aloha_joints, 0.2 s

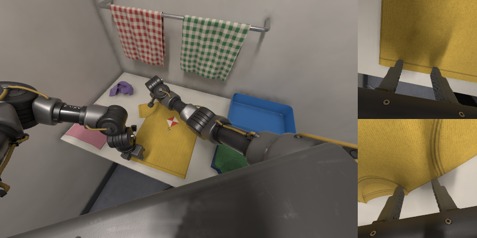R joints 47 -10 -34 48 9 -85 57, 691 -76 39, 28 -20 -94, 56 83 -1, 50. L joints 83 16 -118 116 -66 -19 -26, 379 130 37, 0 0 -100, -56 -83 0, 50. Torso joints 776. Base. Head -15 56. Camera 119 -18 679, 54 -14 -83, -26 -97 0
[1.441, 0.273, -2.056, 2.028, -1.146, -0.333, -0.455, 0.45, 0.820, -0.175, -0.590, 0.829, 0.157, -1.476, 0.993, 0.45, 0.776, 0.000, 0.000, 0.000, -0.261, 0.977]

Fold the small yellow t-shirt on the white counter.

[1.410, 0.267, -2.064, 1.990, -1.131, -0.352, -0.481, 0.45, 0.834, -0.188, -0.568, 0.748, 0.144, -1.414, 0.988, 0.45, 0.776, 0.000, 0.000, 0.000, -0.260, 0.976]
